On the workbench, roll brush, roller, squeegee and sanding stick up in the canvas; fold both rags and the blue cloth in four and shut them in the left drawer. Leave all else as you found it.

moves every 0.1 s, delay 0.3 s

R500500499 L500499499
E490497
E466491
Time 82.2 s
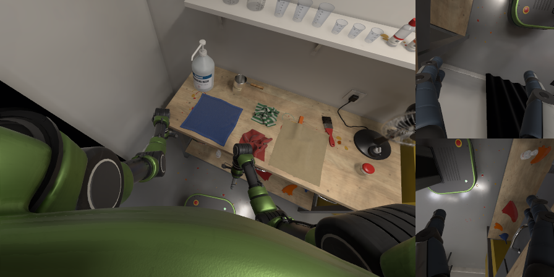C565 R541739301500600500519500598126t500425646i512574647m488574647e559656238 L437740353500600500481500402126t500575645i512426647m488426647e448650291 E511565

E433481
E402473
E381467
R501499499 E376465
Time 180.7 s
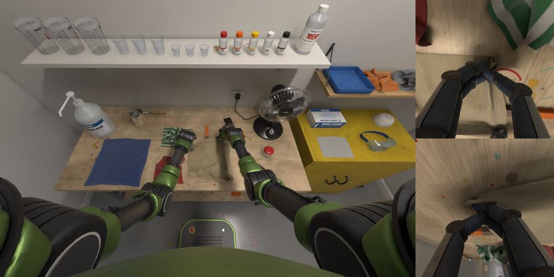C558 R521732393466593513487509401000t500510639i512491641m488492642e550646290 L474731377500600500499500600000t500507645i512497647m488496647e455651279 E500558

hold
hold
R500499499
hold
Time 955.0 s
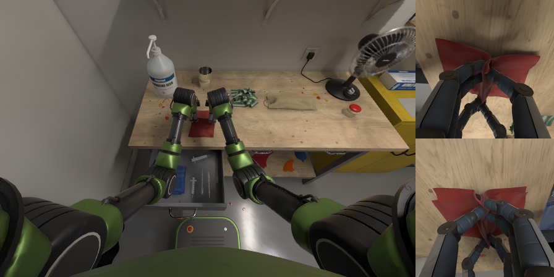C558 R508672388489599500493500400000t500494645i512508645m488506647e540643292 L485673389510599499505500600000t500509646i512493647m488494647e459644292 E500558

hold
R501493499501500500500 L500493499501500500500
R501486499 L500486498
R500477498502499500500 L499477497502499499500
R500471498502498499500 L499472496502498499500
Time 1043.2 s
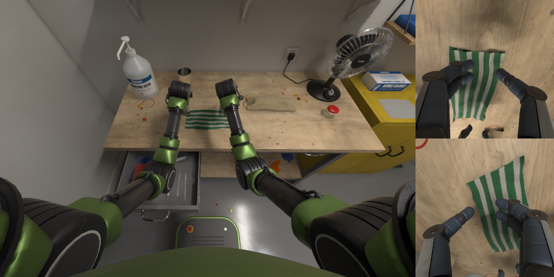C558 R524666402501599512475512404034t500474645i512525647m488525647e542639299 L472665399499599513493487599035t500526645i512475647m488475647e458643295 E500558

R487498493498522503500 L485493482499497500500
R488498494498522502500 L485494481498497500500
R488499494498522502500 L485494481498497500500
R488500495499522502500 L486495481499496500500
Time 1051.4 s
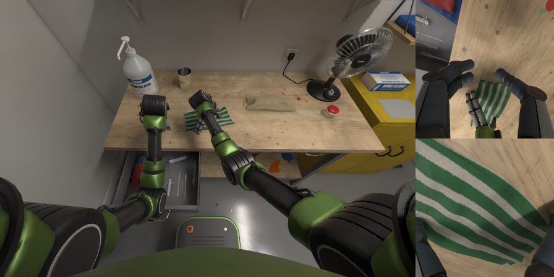C558 R503686393499600499439499421126t500397627i512602629m488603629e530633302 L449658369498600509471491595035t500526645i512475647m488475647e450653276 E500558

R500499497500482500500
R500500497500482500500
R500499497500483500500
R501499497500483500500
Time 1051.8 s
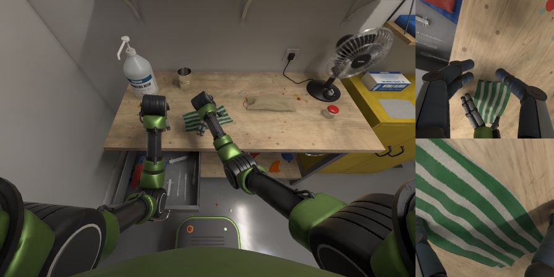C558 R503686393500600499457499410126t500397627i512602629m488603629e532636299 L449658369498600509471491595035t500526645i512475647m488475647e450653276 E500558

R501499497500483500500
R501499497500483500500
R500499498500483501500
R501500497500484501500
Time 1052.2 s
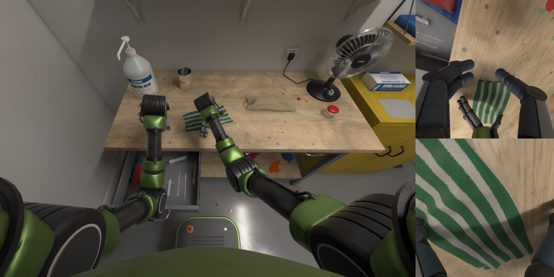C558 R503686392500600499477499403126t500397627i512602629m488603629e534638297 L449658369498600509471491595035t500526645i512475647m488475647e450653276 E500558

R501500497500485500500
R500499497500488500500
R500499498500491500500
R500499499500494501500
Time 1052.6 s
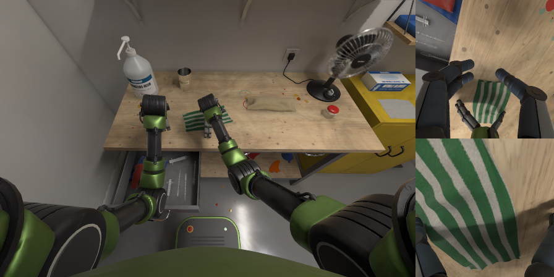C558 R503686392500600499495499400126t500397627i512602629m488603629e536640295 L449658370498600509471491595035t500526645i512475647m488475647e450653276 E500558

R501499499
hold
hold
hold
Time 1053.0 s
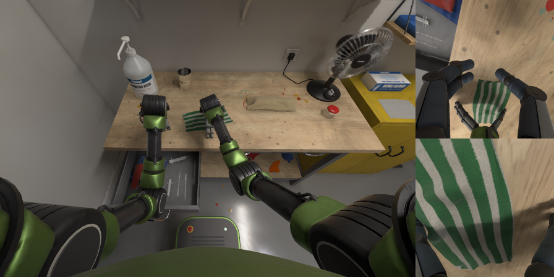C558 R503686391500600498509498400126t500397627i512602629m488603629e537641295 L449658370498600509471491595035t500526645i512475647m488475647e450653276 E500558

hold
hold
R500500500
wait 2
R500499499
hold
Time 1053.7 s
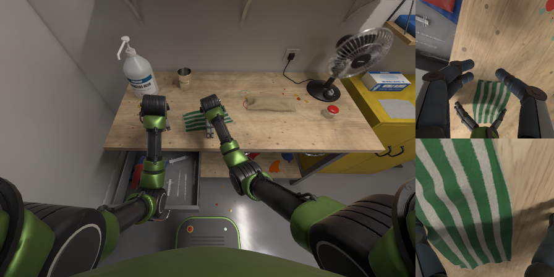C558 R503686391500600498509498400126t500397627i512602629m488603629e537641295 L449658370498600509471491595035t500526645i512475647m488475647e450653276 E500558

hold
R501492499
R501485499
R501475499
R503470498501501502500
R508467497501503503500
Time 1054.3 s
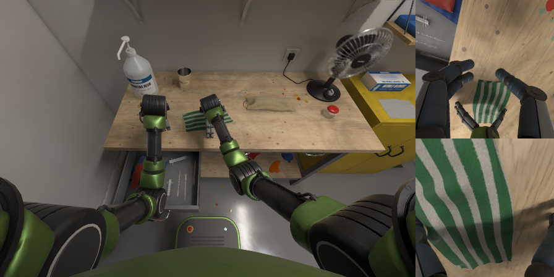C558 R503686391500600498509498400126t500397627i512602629m488603629e537641295 L449658369498600509471491595035t500526645i512475647m488475647e450653276 E500558

R513468496500504505500
R518470495500504505500
R522473494500504505500
R523477493500504504500
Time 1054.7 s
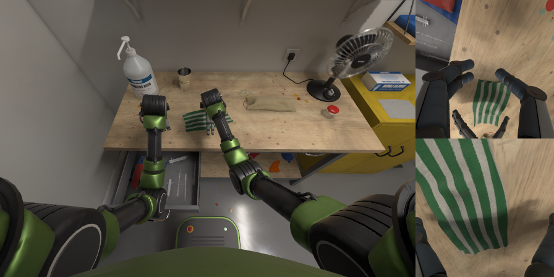C558 R504678391499600499508499400126t500397627i512602629m488603629e538641295 L449658369498600509471491595035t500526645i512475647m488475647e450653276 E500558

R521482494500503503500
R517487495500502502500
R513491496500501502500
R508494497
